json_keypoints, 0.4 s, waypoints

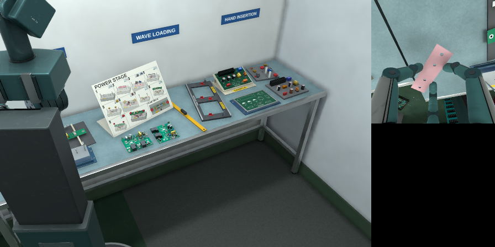R 386 449 140, 0 0 -100, -32 -95 0, 47, tips 0 -33 152, 28 16 152, -27 15 152. Base. Camera -764 -430 1145, 78 -1 -62, -2 -100 -1
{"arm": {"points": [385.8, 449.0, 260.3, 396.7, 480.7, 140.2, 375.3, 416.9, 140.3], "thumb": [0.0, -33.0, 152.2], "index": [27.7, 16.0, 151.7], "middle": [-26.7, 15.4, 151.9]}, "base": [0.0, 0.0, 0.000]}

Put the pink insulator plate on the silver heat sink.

{"arm": {"points": [386.1, 448.6, 260.5, 395.0, 473.3, 140.5, 378.2, 423.7, 140.5], "thumb": [0.0, -26.3, 150.3], "index": [25.7, 11.0, 150.7], "middle": [-23.9, 9.5, 150.1]}, "base": [-29.4, 1.3, -0.092]}
